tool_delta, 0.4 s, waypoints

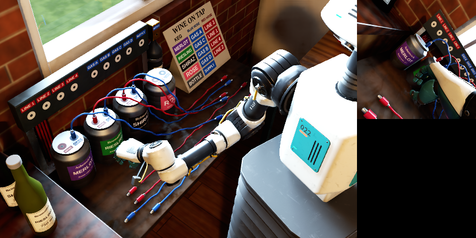R -168 1057 808, -12 95 29, -86 -25 44, 23, tips 15 28 125, 21 66 125, 4 66 125, -12 66 121, -28 67 109. Base. Camera 1187, 1 72 69, 100 -1 0

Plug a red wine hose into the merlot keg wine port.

R501460539530527522499t500500500i500500500m500500500r500500501l500500500 B500500500
